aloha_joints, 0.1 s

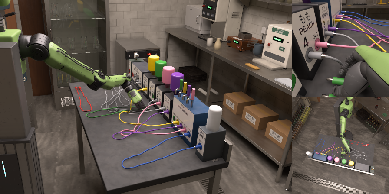R joints 18 47 45 -92 158, 300 -711 20, 7 -55 -83, -99 -11 -1, 17, tips 15 24 125, 16 69 125, 6 43 74, -10 41 65. Torso joints 779. Base. Camera -1289 -492 845, 90 -13 -42, -12 -99 4
[0.320, 0.823, 0.786, -1.597, 2.758, 0.17, 0.015, 0.024, 0.125, 0.016, 0.069, 0.125, 0.006, 0.043, 0.074, -0.010, 0.041, 0.065, 0.779, 0.000, 0.000, 0.000]

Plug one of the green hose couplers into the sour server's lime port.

[0.323, 0.821, 0.773, -1.587, 2.758, 0.19, 0.015, 0.025, 0.125, 0.015, 0.073, 0.126, 0.006, 0.043, 0.074, -0.010, 0.040, 0.066, 0.779, 0.000, 0.000, 0.000]
